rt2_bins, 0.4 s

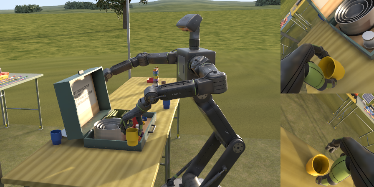R 667 -431 101, 0 0 -100, 95 -32 0, 76, tips 15 1 124, 24 92 125, 6 92 126, -10 41 66, -21 39 59. L 456 451 156, 0 1 -100, -88 48 0, 55, tips 15 -12 125, 24 -82 126, 7 -82 126, -10 -42 56, -22 -42 51. Base. Camera 556 1731 668, -11 -96 -24, -99 11 -2

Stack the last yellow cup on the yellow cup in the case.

0 128 128 128 128 128 128 53 128 128 128 128 128 128 128 128 128 128 128 128 128 128 128 114 53 145 127 129 105 150 128 128 128 128 128 128 128 128 128 128 128 128 128 128 128 128 128 128
